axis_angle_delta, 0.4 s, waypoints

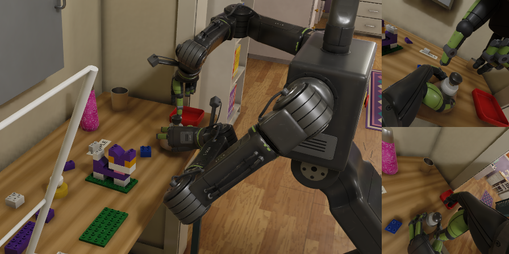R 443 -74 136, 0 2 -100, 50 -86 -1, 78, tips 15 0 125, 24 93 125, 6 93 126, -10 40 66, -22 39 59. L 443 -73 41, 47 -74 -48, -85 -53 0, 56, tips 16 -12 125, 24 -80 125, 6 -88 125, -10 -42 56, -22 -42 51. Base. Camera -83 1178 771, 32 -83 -46, -92 -39 7

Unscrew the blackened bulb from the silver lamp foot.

right position: 0.2 -0.2 -1.8; gripper: 5.2; thumb: 0.0 1.3 0.0; index: 0.0 -1.4 0.0; middle: 0.0 -1.4 0.0; ring: 0.0 0.0 -0.1; little: 0.0 0.0 -0.1
left position: 0.0 0.0 -0.1; rotation: 0.81 0.58 0.01 0.1; gripper: 4.2; thumb: 0.2 -3.6 -0.9; index: -0.2 2.0 -0.4; middle: 0.0 1.9 -0.4; ring: 0.0 0.0 0.0; little: 0.1 0.1 0.0
base: 0.0 0.0 0.0
